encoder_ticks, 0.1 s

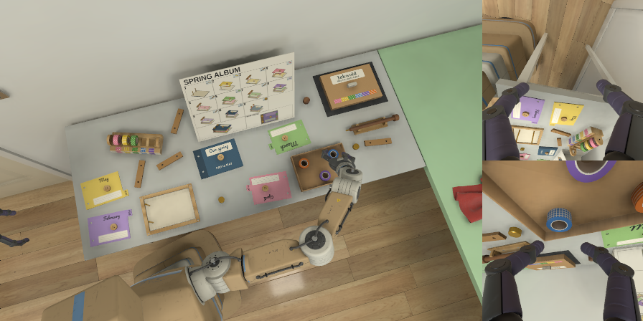R joints 52 112 -77 61 -32 27 9, 212 -861 68, 51 -33 -79, 57 82 3, 50, tips 0 -34 146, 0 33 147. L joints 127 30 -124 71 -74 42 -44, 485 293 127, 3 -23 -97, 100 10 1, 94, tips 0 56 146, 0 -55 147. Torso joints 387. Base. Camera 95 -374 1264, 21 -12 -97, -46 -89 1
2644,3324,1177,2739,1683,2358,2146,50,0,-34,146,0,33,147,3496,2391,636,2853,1203,2522,1542,94,0,56,146,0,-55,147,387,0,0,2048

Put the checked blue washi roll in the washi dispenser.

2647,3322,1165,2734,1697,2351,2137,51,0,-34,146,0,33,147,3496,2391,636,2853,1203,2522,1542,94,0,56,146,0,-56,146,387,0,0,2048
